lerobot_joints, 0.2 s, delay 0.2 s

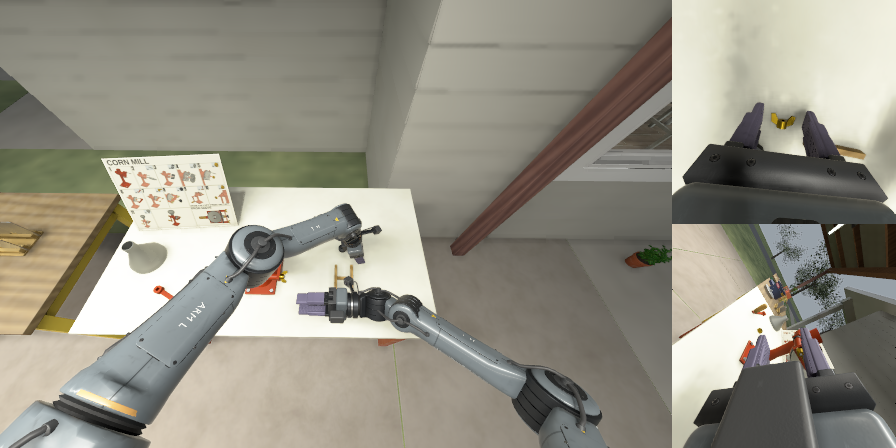R joints 42 28 -84 91 -17 34 -37, 342 136 190, -21 98 0, 28 6 96, 46. L joints 73 -2 -120 38 -43 18 -112, 603 4 27, 7 -27 -96, -96 -28 1, 55. Torso joints 551. Base. Camera 227 15 829, 52 12 -85, 22 -98 0
{"right_j1.pos": 41.7, "right_j2.pos": 27.5, "right_j3.pos": -84.2, "right_j4.pos": 91.4, "right_j5.pos": -16.7, "right_j6.pos": 33.8, "right_j7.pos": -37.1, "right_grip.pos": 49, "left_j1.pos": 73.2, "left_j2.pos": -2.3, "left_j3.pos": -119.9, "left_j4.pos": 37.9, "left_j5.pos": -43.2, "left_j6.pos": 18.0, "left_j7.pos": -112.2, "left_grip.pos": 59, "t1.pos": 550.7, "forward.pos": 0.0, "left.pos": 0.0, "turn_left.pos": 0.0}

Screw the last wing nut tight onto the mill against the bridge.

{"right_j1.pos": 41.7, "right_j2.pos": 27.5, "right_j3.pos": -84.2, "right_j4.pos": 91.4, "right_j5.pos": -16.7, "right_j6.pos": 33.8, "right_j7.pos": -37.1, "right_grip.pos": 49, "left_j1.pos": 71.3, "left_j2.pos": -5.0, "left_j3.pos": -121.6, "left_j4.pos": 32.8, "left_j5.pos": -42.2, "left_j6.pos": 20.0, "left_j7.pos": -112.7, "left_grip.pos": 59, "t1.pos": 550.7, "forward.pos": 0.0, "left.pos": 0.1, "turn_left.pos": 0.0}
